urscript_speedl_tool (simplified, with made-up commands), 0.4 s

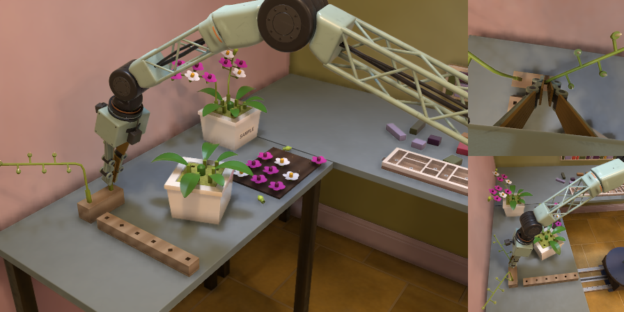R -351 828 1370, -29 94 19, 59 2 81, 8. Camera 921, 0 49 87, 100 -1 0

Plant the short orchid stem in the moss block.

speedl(in_tool([0.037, -0.002, -0.103, 0.00, 0.00, 0.00]), a=5)
rq_move(255)
